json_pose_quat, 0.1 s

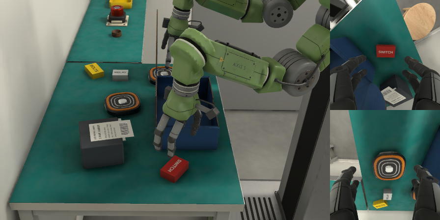R 418 -197 83, 19 2 -98, -9 100 0, 126, tips 18 -74 147, 18 74 147, -18 74 147, -18 -74 147. L 409 308 114, 9 -5 -99, 56 83 1, 87, tips 18 52 147, 18 -51 147, -18 -51 147, -18 51 147. Base. Camera 450 1093 749, -1 -82 -57, -100 0 2
{"right": {"position": [0.418, -0.197, 0.083], "rotation": [0.096, -0.046, 0.994, 0.006], "gripper": 0.126, "thumb": [0.018, -0.074, 0.147], "index": [0.018, 0.074, 0.147], "middle": [-0.018, 0.074, 0.147], "ring": [-0.018, -0.074, 0.147]}, "left": {"position": [0.409, 0.308, 0.114], "rotation": [0.052, 0.292, 0.955, -0.012], "gripper": 0.087, "thumb": [0.018, 0.052, 0.147], "index": [0.018, -0.051, 0.147], "middle": [-0.018, -0.051, 0.147], "ring": [-0.018, 0.051, 0.147]}, "base": [0.000, 0.000, 0.000]}

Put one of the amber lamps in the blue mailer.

{"right": {"position": [0.422, -0.195, 0.082], "rotation": [0.096, -0.047, 0.994, 0.005]}, "left": {"position": [0.412, 0.309, 0.112], "rotation": [0.052, 0.292, 0.955, -0.013], "index": [0.018, -0.052, 0.147], "middle": [-0.018, -0.052, 0.147], "ring": [-0.018, 0.052, 0.147]}}
